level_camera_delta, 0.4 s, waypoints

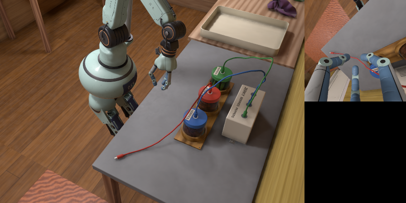R 38 872 962, -19 97 -16, 98 17 -12, 31, tips 0 -23 147, 20 12 147, -20 12 147. Base. Camera 1106, 0 71 70, 100 0 0

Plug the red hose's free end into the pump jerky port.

R402559404504477535499t500500500i501501500m500500500 B500500500
